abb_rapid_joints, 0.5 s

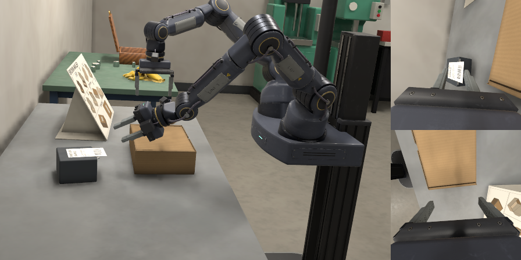R joints 0 50 29 71 -42 77 -55, 561 -93 1002, -1 0 -100, 100 3 -1, 110. L joints 21 48 15 98 -18 -22 -100, 670 215 938, 85 -23 -47, -51 -11 -86, 40. Torso joints 546. Base. Camera 661 1673 1392, -14 -95 -28, -99 13 8
T_ROB_R: MoveAbsJ [-0.2,50.0,29.1,71.2,-41.7,76.5,-54.9], vmax, fine, tool0;
T_ROB_R: g_MoveTo 109.7;
T_ROB_L: MoveAbsJ [21.4,48.3,14.9,98.1,-17.6,-22.4,-100.3], vmax, fine, tool0;
T_ROB_L: g_MoveTo 39.8;
Set_torso [546.0];
Set_base [0.0,0.0,0.0];

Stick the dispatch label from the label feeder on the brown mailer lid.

T_ROB_R: MoveAbsJ [-0.3,50.1,29.1,71.1,-41.7,76.6,-54.9], vmax, fine, tool0;
T_ROB_R: g_MoveTo 38.4;
T_ROB_L: MoveAbsJ [25.5,59.3,19.6,84.6,-21.4,-17.9,-103.0], vmax, fine, tool0;
